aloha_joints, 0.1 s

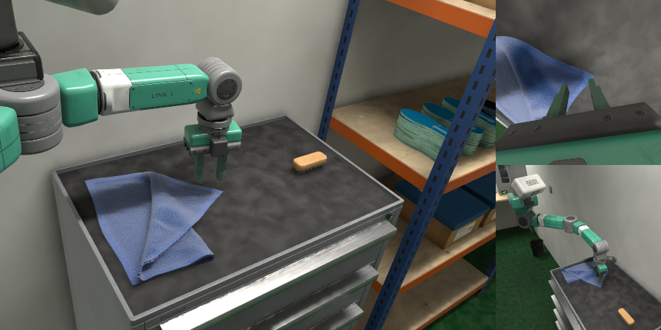R joints -51 89 92 54 -90 -88 98, 596 274 55, -1 0 -100, 98 -19 -1, 38. Torso joints 188. Base. Camera 161 -399 640, 52 65 -56, 82 -56 11
[-0.893, 1.551, 1.611, 0.940, -1.579, -1.536, 1.712, 0.34, 0.188, 0.000, 0.000, 0.000]

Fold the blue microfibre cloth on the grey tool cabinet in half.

[-0.890, 1.551, 1.610, 0.947, -1.575, -1.532, 1.689, 0.34, 0.188, 0.000, 0.000, 0.000]
